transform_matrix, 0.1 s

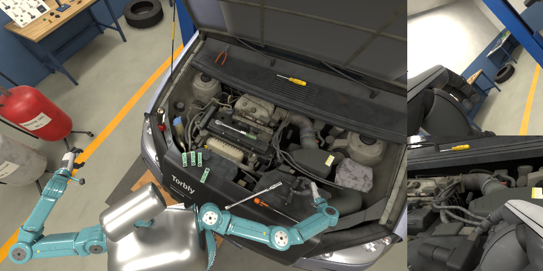R 185 -748 898, 54 52 -66, 69 -72 0, 50, tips 15 2 124, 15 91 126, 6 43 74. L 500 360 1119, 50 0 -87, -87 0 -50, 46, tips 15 -16 124, 21 -77 125, 4 -77 125. Base. Camera 4 -256 2006, 48 -3 -88, -19 -98 -7
right matrix: 0.475 0.691 0.544 0.185 0.451 -0.723 0.524 -0.748 0.756 -0.004 -0.655 0.898; gripper: 0.050; thumb: 0.015 0.002 0.124; index: 0.015 0.091 0.126; middle: 0.006 0.043 0.074
left matrix: 0.001 -0.865 0.501 0.500 -1.000 -0.002 -0.001 0.360 0.002 -0.501 -0.865 1.119; gripper: 0.046; thumb: 0.015 -0.016 0.124; index: 0.021 -0.077 0.125; middle: 0.004 -0.077 0.125
base: 0.000 0.000 0.000

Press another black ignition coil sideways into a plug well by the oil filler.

right matrix: 0.475 0.691 0.545 0.185 0.451 -0.723 0.524 -0.748 0.755 -0.003 -0.655 0.898; gripper: 0.043; thumb: 0.015 0.008 0.124; index: 0.016 0.087 0.126
left index: 0.021 -0.078 0.125
